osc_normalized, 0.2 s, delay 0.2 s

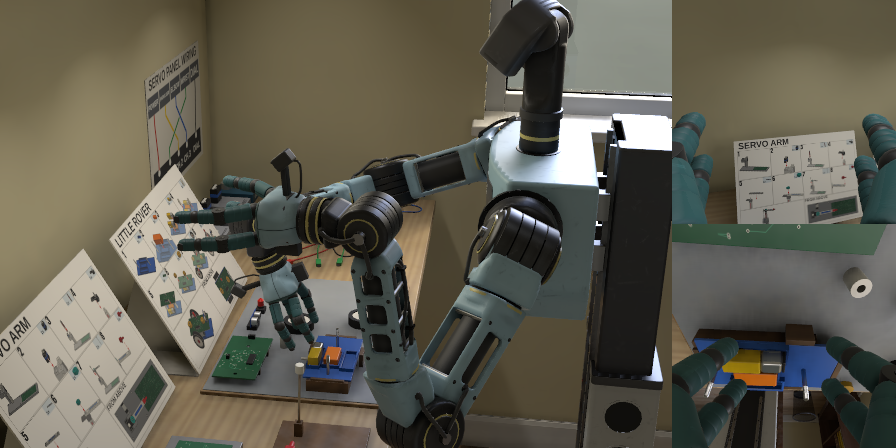R 452 -85 82, -39 -3 -92, 10 -100 0, 64, tips 19 -41 131, 19 39 132, -19 38 131, -19 -39 131. L 470 373 485, 98 -19 -7, -19 -98 3, 112, tips 19 66 131, 19 -66 131, -19 -66 131, -19 66 131. Base. Camera 81 1598 980, 17 -91 -37, -98 -18 0

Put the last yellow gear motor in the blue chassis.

[0.108, -0.298, -0.024, 0.018, -0.055, 0.236, -0.33, 0.000, 0.000, 0.000, 0.000, 0.000, 0.000, 0.000, 0.000, 0.000, 0.000, 0.000, 0.000, 0.000, 0.000, 0.000, 0.000, 0.000, 0.000, -1.00, 0.000, 0.000, 0.000, 0.000, 0.000, 0.000, 0.000, 0.000, 0.000, 0.000, 0.000, 0.000, 0.000, 0.000, 0.000]
